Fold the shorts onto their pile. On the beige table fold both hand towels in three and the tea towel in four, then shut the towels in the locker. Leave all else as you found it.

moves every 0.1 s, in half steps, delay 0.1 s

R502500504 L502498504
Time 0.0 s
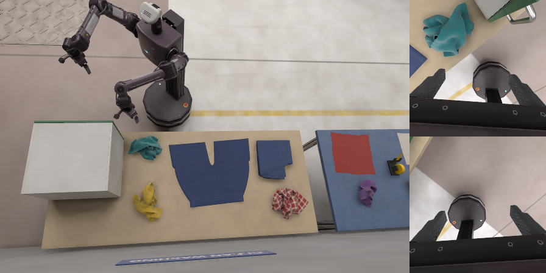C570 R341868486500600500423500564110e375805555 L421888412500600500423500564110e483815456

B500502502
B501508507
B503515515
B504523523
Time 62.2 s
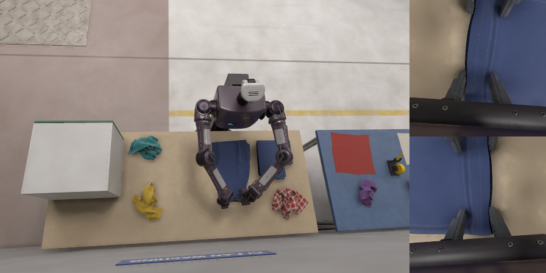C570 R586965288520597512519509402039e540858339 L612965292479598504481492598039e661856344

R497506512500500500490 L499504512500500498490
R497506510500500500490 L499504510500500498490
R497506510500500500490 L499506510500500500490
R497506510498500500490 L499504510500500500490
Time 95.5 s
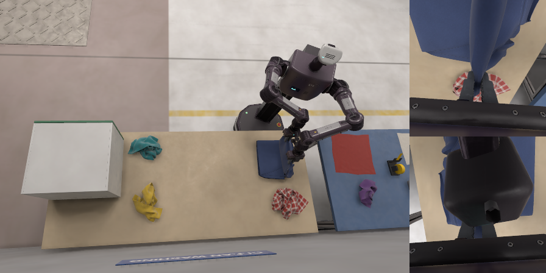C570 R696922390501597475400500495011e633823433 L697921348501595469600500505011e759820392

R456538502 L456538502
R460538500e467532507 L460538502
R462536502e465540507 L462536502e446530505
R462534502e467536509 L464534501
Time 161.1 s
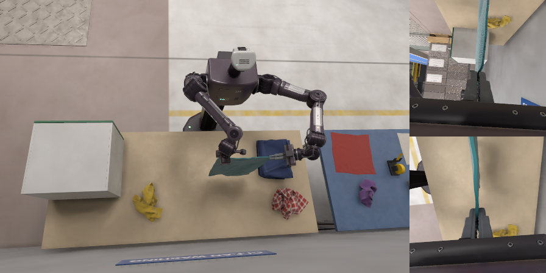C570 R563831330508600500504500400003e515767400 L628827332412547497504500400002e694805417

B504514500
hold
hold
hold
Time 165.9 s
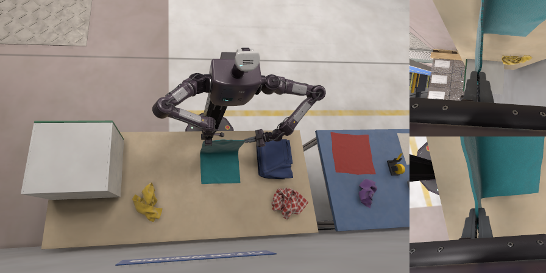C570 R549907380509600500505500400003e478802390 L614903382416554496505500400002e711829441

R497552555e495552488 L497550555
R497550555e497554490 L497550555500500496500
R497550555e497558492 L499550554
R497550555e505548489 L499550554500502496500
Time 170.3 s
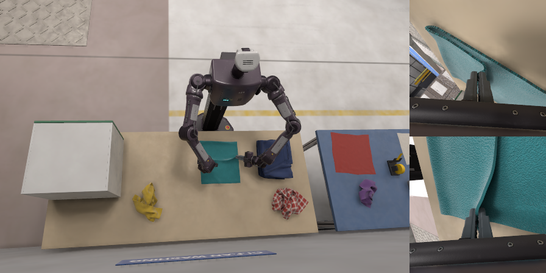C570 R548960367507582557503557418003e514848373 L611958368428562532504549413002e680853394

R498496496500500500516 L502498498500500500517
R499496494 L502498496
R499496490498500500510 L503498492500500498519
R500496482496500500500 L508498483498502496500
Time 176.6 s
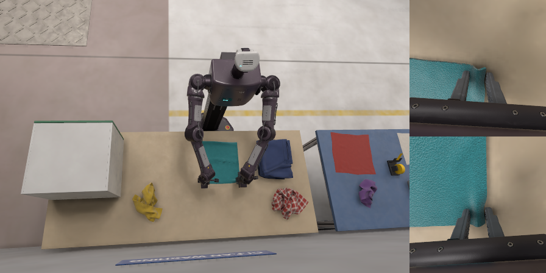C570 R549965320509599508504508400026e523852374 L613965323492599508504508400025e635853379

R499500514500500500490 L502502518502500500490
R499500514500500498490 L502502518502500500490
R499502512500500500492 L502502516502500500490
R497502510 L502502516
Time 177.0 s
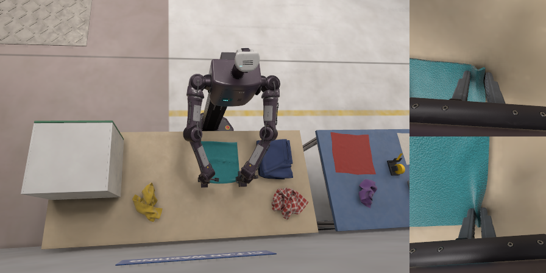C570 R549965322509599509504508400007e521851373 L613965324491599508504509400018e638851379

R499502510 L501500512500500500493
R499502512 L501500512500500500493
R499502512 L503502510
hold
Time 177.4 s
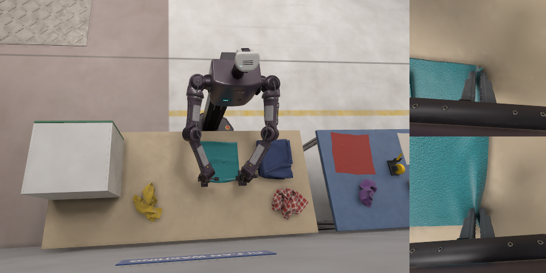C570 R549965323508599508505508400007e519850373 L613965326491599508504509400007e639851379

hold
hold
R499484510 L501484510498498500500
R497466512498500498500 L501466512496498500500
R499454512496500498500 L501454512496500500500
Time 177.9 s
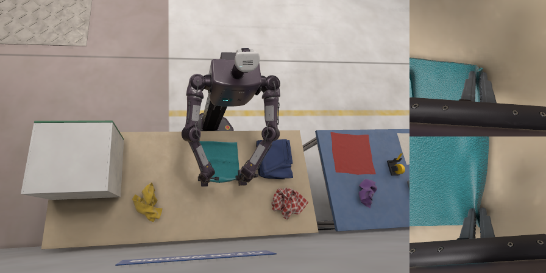C570 R549964324508599509505508400007e517849373 L613964327491599508504508400007e642849378

R498450516494500501500 L500450516496500500500
R498448522492500501500 L500448522492500499500
R499448528490500499500 L501446528490500499500
R498446538488500499500 L500446538488500499500
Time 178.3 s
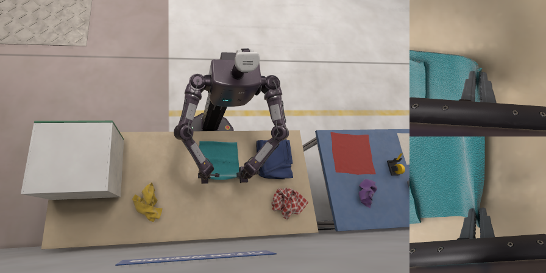C570 R549954327509600504505503400007e505841373 L613954329492600503504504400007e653840377

R499444548486500499500e443462515 L499446548486500501500
R499450554486500499500 L499452556486500501500
R499460558488500499500 L499458558486500499500
R500470560488500499500 L498468560488500499500
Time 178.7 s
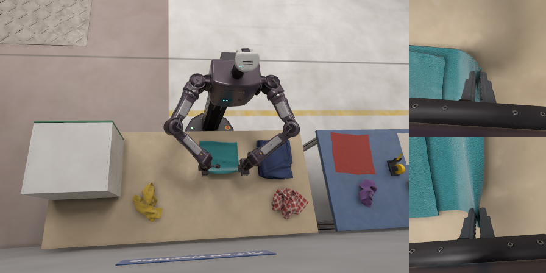C570 R548943336509599493505493400007e491833377 L612943339491599493504493400007e668831381

R498476564490500499500 L498476562490500499500
R496480567490500501500 L498480566490500499500
R498484568490500501500 L499486570490500499500
R499494570490500499500e476500520 L499494570490500501500
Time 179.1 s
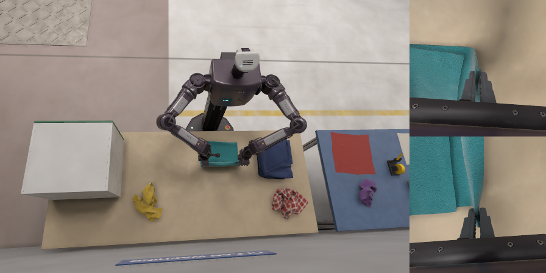C570 R548937350510598485504484401006e481830383 L612937353492598484504484401007e676827385

R499502570490500499500e478504518 L498500568490500501500
R499510570488500499500e484512518 L501510570490500499500
R499518570488500501500e485518511 L499520570488500499500
R498524566490500501500e489524511 L498526568488500499500
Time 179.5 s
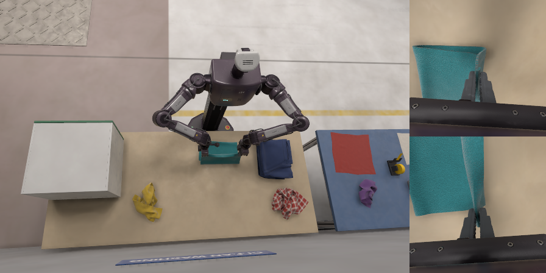C570 R547937365510597476504476403006e475831388 L611937367492597476504476403007e680829388

R498528564490500499500e486536521 L498528562490500499500
R499530556490500499500e481544528 L499530556490500501500e505546512
R499530548490500499500e481546532 L499530550490500501500e514554523
R500530544490500499500e483540532 L500530544492500499500e514552523
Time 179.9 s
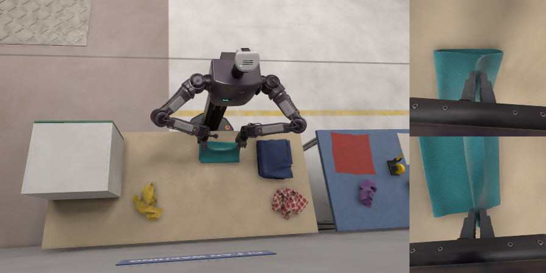C570 R546943378510595469504469405006e472839392 L611943381493595468504468405007e680837389

R500534542492500499500e487536529 L500532540492500499500e508548519
R499536536492500499500e492534523 L499536536492500501500e499532512
R499538532492500501500e498532516 L499540534492500501500
R499540528492498501500e509532507 L499540528492500501495
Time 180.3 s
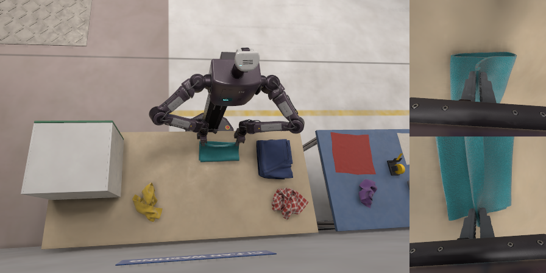C570 R546951387511592463504462407006e469847398 L610951390493592463504463407007e681847393

R498540522492498499500e514530499 L498538522492500501500
R499524512494500499500e510520499 L501524512
hold
hold
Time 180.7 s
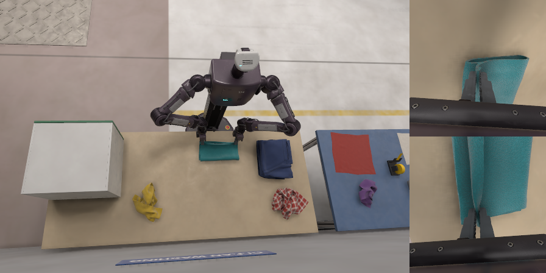C570 R546958391511590459504458409006e471853399 L610958394493590458504458409007e675850389

hold
hold
hold
hold
L500498502498500498500
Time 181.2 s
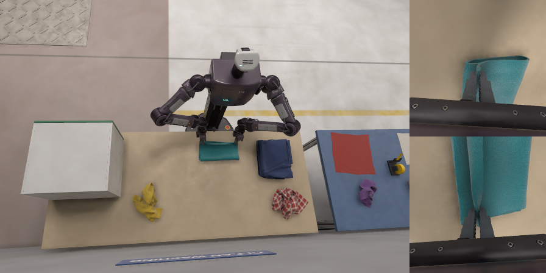C570 R546958391511590458504458409006e471853399 L610958394493591458504458409004e675850389

R500500502
R500500500
L500500502
R500500502
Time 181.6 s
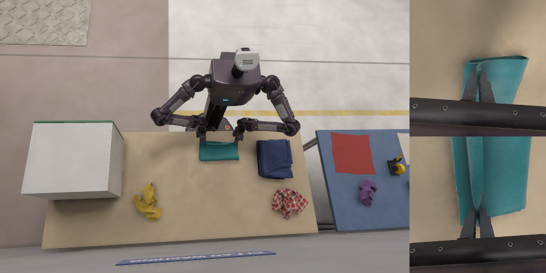C570 R546958391511590458504458409006e471853399 L610958394494590457504458409004e675850389

hold
hold
R501500506500500500510 L501500506500500500512
R501500512500500500513e497508508 L501500510500500502515
R500500522502500500500e490512521 L500500520502500502500
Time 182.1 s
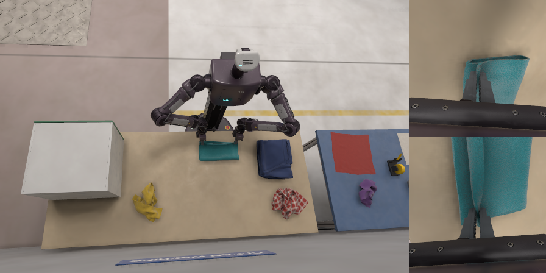C570 R546959392511590459504458409006e471853399 L610959395494590458504458409004e675850389

R499500530504500500514e485512530 L499500530506500499516
R498500540506500501500e485514532 L500500542508500499500
R498500546508500501507e487514529 L500500546506500501518
R500500540508500499500e489510527 L500500542506500501500
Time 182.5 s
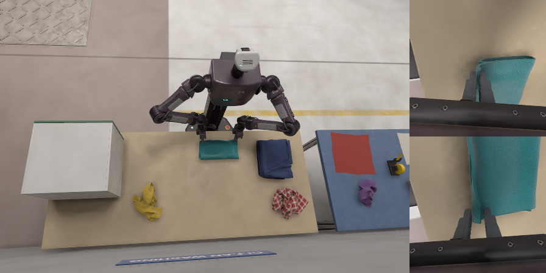C570 R546959399510592462504462408022e468856405 L610959402493592462504462408004e675852391

R501498532508500499506e488504523 L499498530508500499523
R504486518512500499500e481496532 L500486516514500499500
R505472508518500500500e476494538 L501474506518500500500
R500462502520500500506e483496532 L502464502518500502506
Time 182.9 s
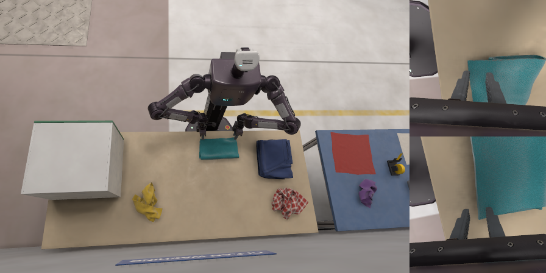C570 R546957404511595470504470405027e465857411 L609957407493595470504470405027e679855394

R496456500520500502500e495498507 L502456500518500502500
R496450498520500502500e508498481 L502450498520500500500e515490509
R498450496516500502503e515498468 L502448496518492500503
R498456496510500503500 L504450496510476501500
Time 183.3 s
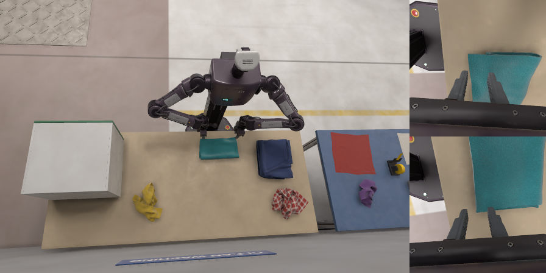C570 R546947403511598484504484401037e463856413 L609947407492598484505484401036e686853399

R497460494506500503503 L505452491504466502503
R499462492504500504500 L505454487502464502500
R499462490504500504504 L506454483502464502504e490474483
R499464486504500504500 L508456481502464502500e491454473
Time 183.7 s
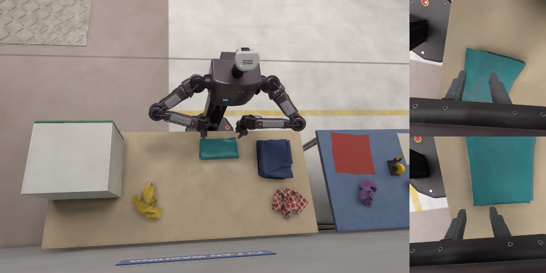C570 R545938402509599489505488401043e465855408 L610936404493599486529488405043e686850398

R498468484504502504503e513480465 L510458477502462502503e491438473
R498470482e513468463 L512458475504462502500e496434478
R498470482502500504503e511464465 L513458473504464502503e503442486
R496470482504500504500e509466469 L513460471502464502500e506442495
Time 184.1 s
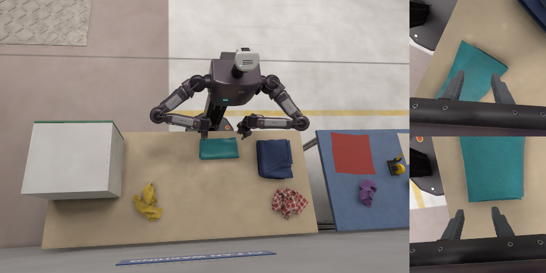C570 R545931397507599491504491401050e468851401 L613927398496599487555491417049e684839393

R498470480504500504504e508464473 L513462469502464504504e508444501
R498472480e508462475 L513462469504464502500e508446503
R498474478504500502503e506460479 L513464467504464502503e509456507
R496476478504500502500e504462484 L513466467502464502500e513468509
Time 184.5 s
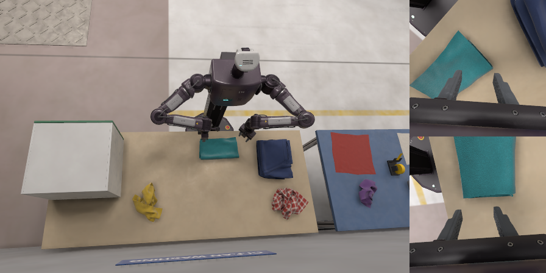C570 R544925393504600494504494400057e470843396 L616918391497599488576494435056e686826393

R496478478504500504503e508464483 L513466467502462502503e509468513
R496478480e508462483 L513468469502462502500e511470509
R496478480502500502504e507462485 L511472471502464504504e509472509
R496478482504500502500e507470489 L509472471502464504500e503474508
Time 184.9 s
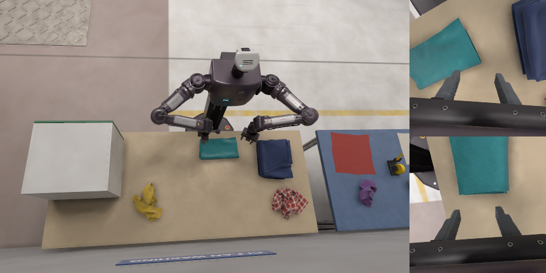C570 R543920387503600497504497400063e471834392 L619912383498599490591497459063e688819395

R497480484504500504503e507476489 L510474473502464502503e503474506
R497482484e507476491 L508476475502464502500e500478504
R497482484502500502503e507476493 L506478477502464502503e494478501
R497482486502500502500e505478493 L504478478502464500500e492478497
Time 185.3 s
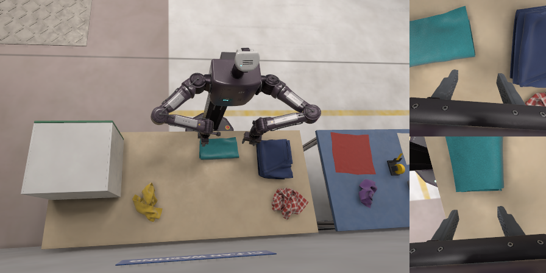C570 R542916383501600499504499400070e472828390 L621906377499600491599500486069e689814397

R497482488500500502503e507478493 L502478480500464500503e487476495
R497482488e506478495 L502478480500464500500e486468497
R497482488500500502503e506478495 L504478482500464500503e484466498
R497484490500500502500e508478495 L504480482500464500500e486476497
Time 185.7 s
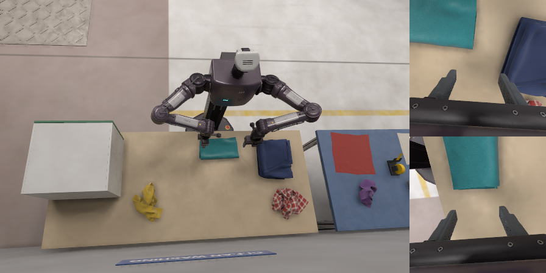C570 R542912380499600500504500400076e473823389 L621902372501600492599500513075e687808397

R497484488498500502503e508478495 L502480480500462500503e485480495
R497484488500500502500e508480495 L502480480500464500500e484482496
R497484488500500502503e508478495 L502480482500464500503e486480497
R497484490500500502500e508478497 L502482482498464500500e484484496
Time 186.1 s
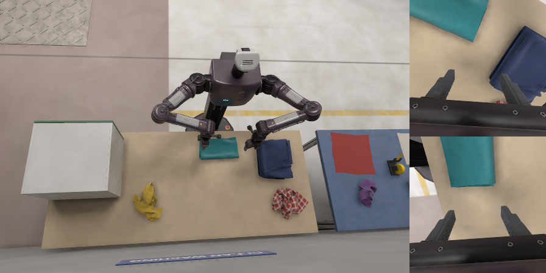C570 R541909377498600500504500400082e474818389 L622897367503600493591500541081e684802396

R497484490500500502503e508480497 L502482482498464500503e484482496
R495486490498500502500e508480497 L502482482500464500500e481488494
R495486490498500502503e508480497 L500484482500464500503e481486494
R497486490500500502500e510480497 L500486482500464500500e478478496
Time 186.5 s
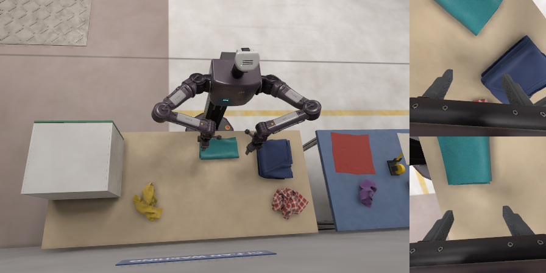C570 R540906374496600499504500400088e475813389 L622894363505600494576500564087e682798396

R497488490500500502503e510480497 L500486482500464500503e479482494
R497488490500500502500e510482497 L500486484500464500500
R497488490500500502503e510482497 L500486484500462500503
R497490492500500502500e508480499 L498488484500462500500
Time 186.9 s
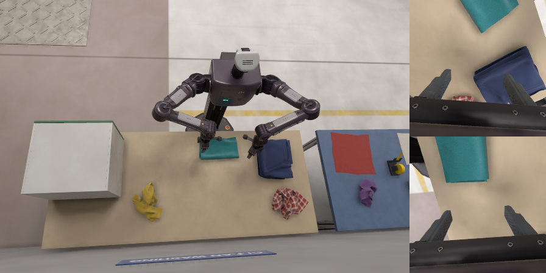C570 R540903372495600500504500400094e477809389 L622891358507600496555500583093e678795395

R497490492498500502500e510480499 L498490484500464500503e479492492
R495492492e510484499 L498492484500464500500
R495492492500500502506e510486497 L497492484500464500503
R495492492 L497494486500464500500e479494490
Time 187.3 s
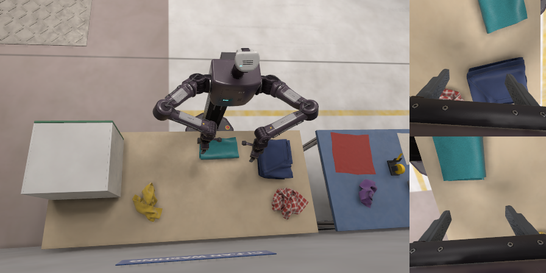C570 R539902369493600499504500400099e478805389 L622889354508600498530500595099e675794394

R497494494500500502500 L497496488500470500500e477486494
Le486490497
R500498502
hold
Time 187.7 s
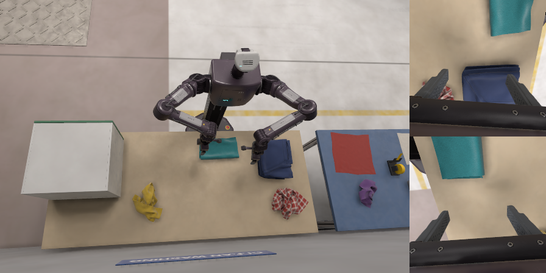C570 R538901368492600500504500400099e479803389 L621888352508600500513499599099e672792393

hold
hold
hold
L500500500
hold
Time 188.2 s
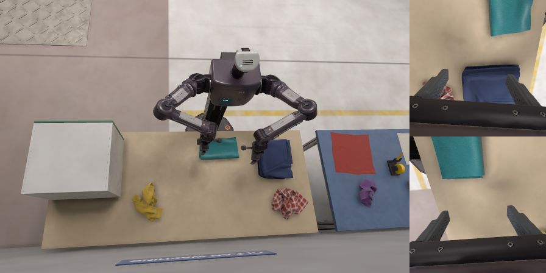C570 R538901368492600500504500400099e479803389 L621888352508600499514500599099e672792393

hold
hold
B501498499
B506492494
B512483487
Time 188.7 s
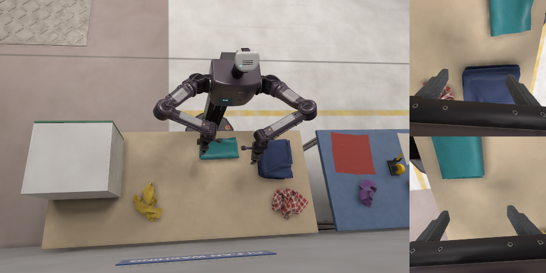C570 R538901368492600500504500400099e479803389 L621889351508600499514500599099e672792392

B519473480
L487502495500500498500 B525464473
L488500497 B529457468
B532452464
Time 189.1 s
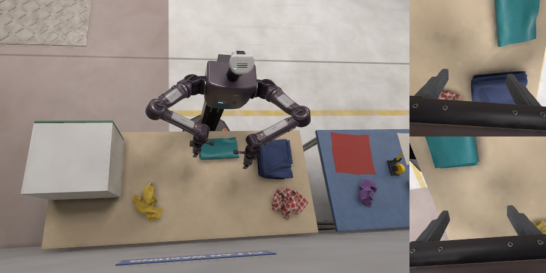C570 R523901363491600500499500400099e464804387 L605889341508600499519500598099e656792379

B535448461
B536447460
B535447460
B534449462
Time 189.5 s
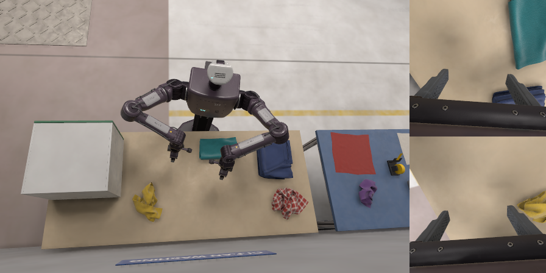C570 R488901354492600501487500401099e434803385 L568889323508600498531500595099e625792355

B532453464
B528459469
B523466474
B518474480
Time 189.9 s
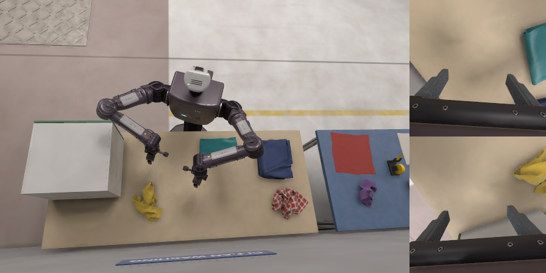C570 R456901350493600502476500403099e406803387 L531889311508600497541500591099e592792336

B511484487
B505493495
hold
hold
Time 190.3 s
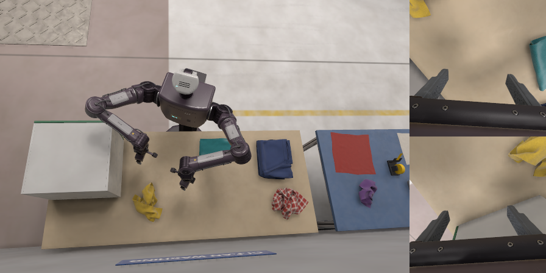C570 R443901350493600502472500404099e395803388 L517889308508600496545500589099e580792330

hold
hold
hold
hold
